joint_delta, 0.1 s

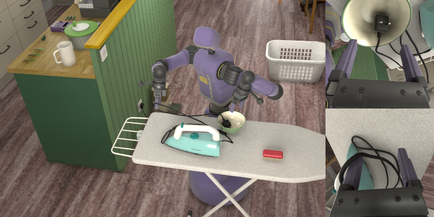R joints 102 4 -61 64 -111 101 104, 474 31 1012, 31 15 -94, -70 -63 -33, 52. L joints 122 106 -70 122 -66 114 120, 218 334 1017, 23 -15 -96, 97 11 21, 65. Torso joints 271. Camera 1345 1321 2194, -45 -65 -61, -77 63 -9

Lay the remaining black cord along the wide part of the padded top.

R489497494495493487498500
